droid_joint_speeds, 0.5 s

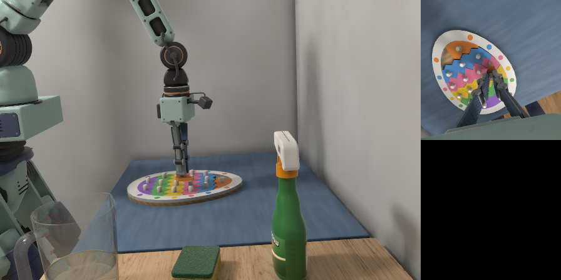R joints 10 40 5 116 -9 25 17, 460 -44 82, -1 -1 -100, -26 -97 1, 11. Torso joints 387. Base. Camera 542 -1088 373, -1 98 -21, 100 -1 -6

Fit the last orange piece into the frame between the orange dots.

[-0.38, 0.31, -0.01, -0.65, 0.06, 0.34, 0.28, 1.00, 0.000, 0.000, 0.000, 0.000]
